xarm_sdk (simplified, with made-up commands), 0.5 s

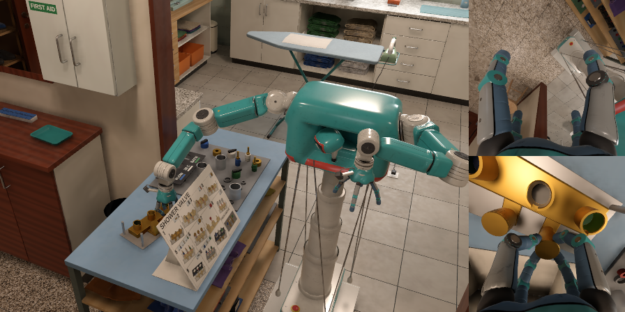R 427 -602 69, 1 0 -100, -84 54 -1, 28, tips 0 -20 123, 21 0 122, 0 22 122, -21 0 123. L 396 140 391, 0 0 -100, 0 -100 0, 126, tips 0 73 123, 73 0 123, 0 -73 123, -73 0 123. Base. Camera 1681 233 1348, -77 -33 -55, -41 91 2
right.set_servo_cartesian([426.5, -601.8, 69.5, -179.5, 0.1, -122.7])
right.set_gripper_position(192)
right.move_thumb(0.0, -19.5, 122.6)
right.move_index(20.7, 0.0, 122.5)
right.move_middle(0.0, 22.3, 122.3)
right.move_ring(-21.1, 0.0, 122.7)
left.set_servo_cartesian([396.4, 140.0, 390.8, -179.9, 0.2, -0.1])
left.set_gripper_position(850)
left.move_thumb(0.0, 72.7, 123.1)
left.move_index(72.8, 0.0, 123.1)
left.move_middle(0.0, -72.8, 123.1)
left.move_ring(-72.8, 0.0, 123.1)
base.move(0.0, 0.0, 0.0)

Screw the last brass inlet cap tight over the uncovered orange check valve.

right.set_servo_cartesian([425.7, -601.7, 60.6, -179.5, 0.0, -122.8])
right.set_gripper_position(92)
right.move_thumb(0.0, 0.9, 111.1)
right.move_index(-9.3, 1.0, 104.4)
right.move_middle(-1.0, -7.8, 104.2)
right.move_ring(9.9, 1.0, 103.7)
left.set_servo_cartesian([396.2, 140.0, 390.9, -179.9, 0.2, -0.1])
base.move(0.1, 0.0, 0.0)
